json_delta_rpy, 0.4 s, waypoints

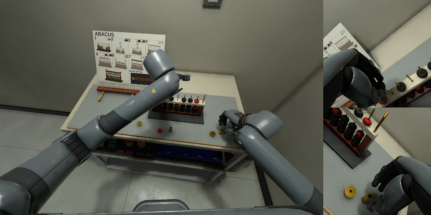R 442 -295 73, 1 0 -100, 100 2 1, 27, tips 17 25 124, 25 68 125, 6 68 125, -13 40 66. L 580 -33 190, 1 0 -100, -99 15 -1, 16, tips 17 -30 123, 25 -62 125, 6 -62 125, -13 -41 61. Camera 125 -2 634, 62 -2 -79, -3 -100 0

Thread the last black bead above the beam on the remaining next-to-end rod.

{"right": {"position": {"x": -0.1, "y": 0.0, "z": -0.1}, "thumb": {"thumb_x": 0.1, "thumb_y": 0.1, "thumb_z": 0.0}, "index": {"index_x": 0.4, "index_y": 0.0, "index_z": 0.0}, "middle": {"middle_x": 0.0, "middle_y": 0.1, "middle_z": 0.0}, "ring": {"ring_x": -0.2, "ring_y": 0.0, "ring_z": -1.0}}, "left": {"position": {"x": 1.0, "y": 1.0, "z": -10.1}, "rotation": {"roll": -0.1, "pitch": 0.3, "yaw": -0.8}, "grip": 0.01, "thumb": {"thumb_x": 0.0, "thumb_y": -4.6, "thumb_z": -0.5}, "index": {"index_x": 0.0, "index_y": 2.1, "index_z": -0.7}, "middle": {"middle_x": 0.0, "middle_y": 2.2, "middle_z": -0.7}, "ring": {"ring_x": 0.2, "ring_y": 0.9, "ring_z": 1.2}}}
